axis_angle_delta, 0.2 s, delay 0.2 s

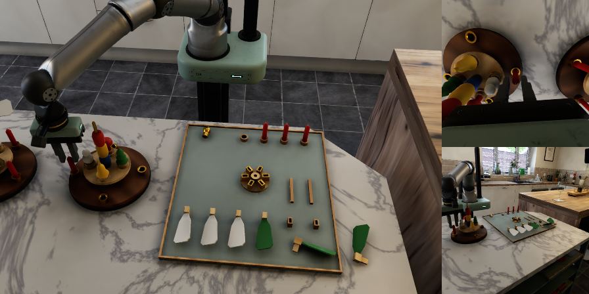R 660 -289 955, -1 0 -100, 14 -99 0, 22. Base. Camera 1302 162 1699, -69 -6 -72, -9 100 0

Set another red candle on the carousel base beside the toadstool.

position: -1.3 1.5 6.5; rotation: -0.10 -0.05 -0.99 0.6
base: 0.0 0.0 0.0
